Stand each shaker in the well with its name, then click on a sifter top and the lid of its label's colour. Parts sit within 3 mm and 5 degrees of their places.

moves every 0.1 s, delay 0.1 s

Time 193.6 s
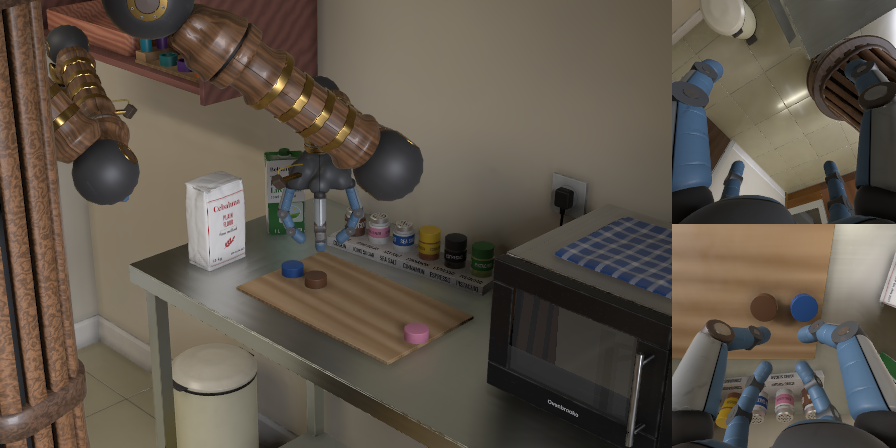C524 R492723755501600500500500600057t500462679i538500679m500538679r461500679e521648655 L373703777500600500586500449196t500610679i610500679m500390679r390500679e406661683

R469517494
R484514497500500500500e494506503
R493509498
hold
hold
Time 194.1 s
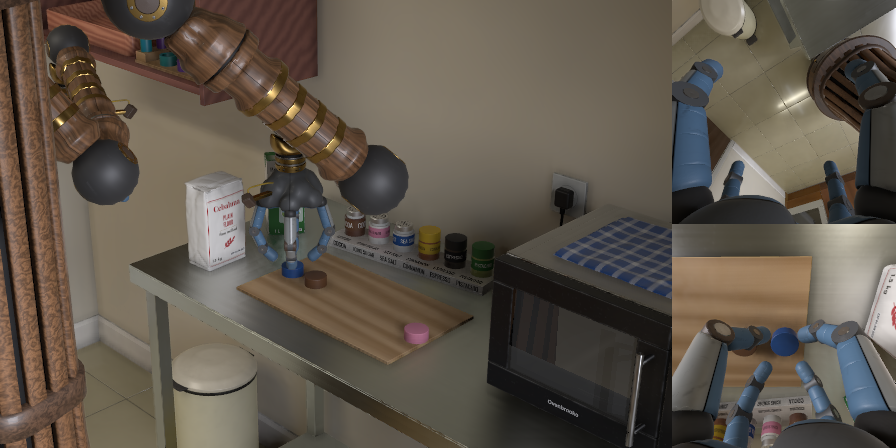C524 R480731753500600500501500600057t500462679i538500679m500538679r461500679e515654655 L373703777500600500586500449196t500610679i610500679m500390679r390500679e406661683

hold
R499507500
R499516501
R498515500
R498509499
R499504500
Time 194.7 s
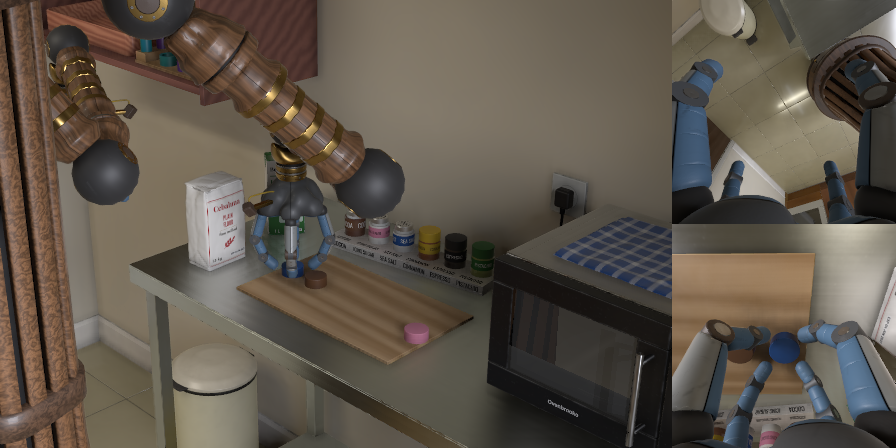C524 R480735753500600500501500600057t500462679i538500679m500538679r461500679e514655655 L373703777500600500586500449196t500610679i610500679m500390679r390500679e406661683

hold
hold
hold
Rt500506500i495500500m500495500r505500500
Rt500511500i489500500m500489500r511500500
Rt500508500i492500500m500492500r508500500
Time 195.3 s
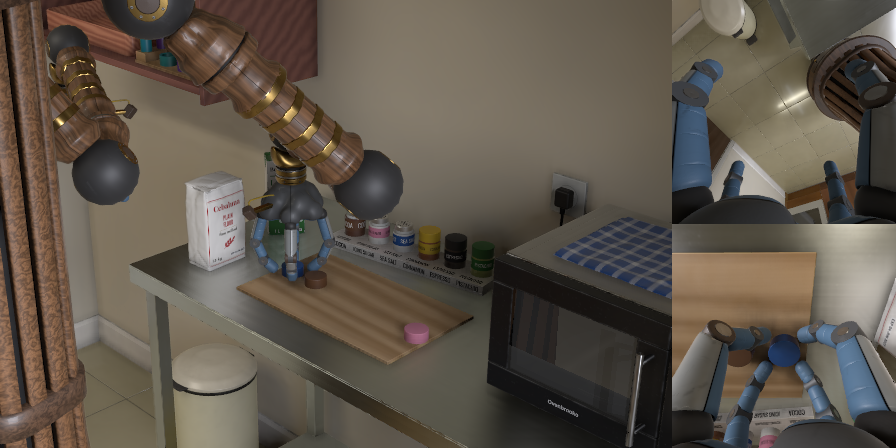C524 R480737753500600500501500600056t500463679i538500679m500538679r462500679e513656655 L373703777500600500586500449196t500610679i610500679m500390679r390500679e406661683

Rt500506497i490500496m500491496r510500496
Rt500514493i479500490m500479490r521500490
Rt500522488i469500482m500469482r531500482
R500495500t500522488i468500482m500468482r531500482
R502488500i469500482r530500483
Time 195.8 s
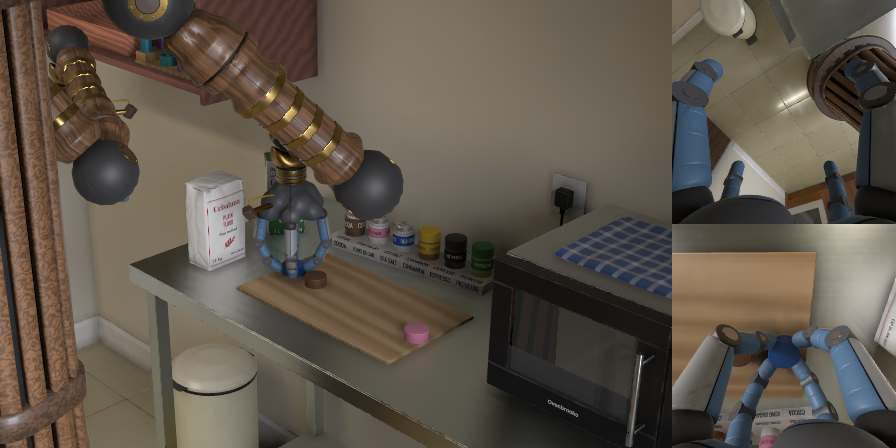C524 R480737753500600500501500600036t500473677i528500677m500528677r472500677e514656655 L373703777500600500586500449196t500610679i610500679m500390679r390500679e406661683

R509481503
R519475508
R529474512500499500500e515481510
R536478515500498500500e516478512
R540482517500497500500
